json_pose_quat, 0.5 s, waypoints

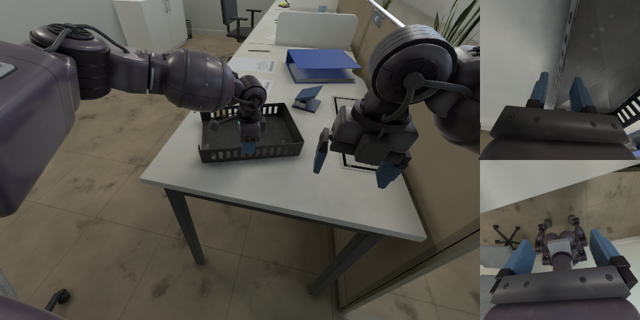R 554 -80 234, 0 0 -100, 0 -100 0, 94. L 740 157 75, 3 2 -100, 91 41 4, 39. Camera 264 25 499, 67 22 -71, 31 -95 0
{"right": {"position": [0.554, -0.080, 0.234], "rotation": [0.000, -1.000, 0.000, 0.000], "gripper": 0.094}, "left": {"position": [0.740, 0.157, 0.075], "rotation": [0.008, 0.544, 0.839, 0.017], "gripper": 0.039}}

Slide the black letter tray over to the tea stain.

{"right": {"position": [0.554, -0.080, 0.235]}, "left": {"position": [0.744, 0.154, 0.035], "rotation": [0.008, 0.545, 0.838, 0.017], "gripper": 0.033}}
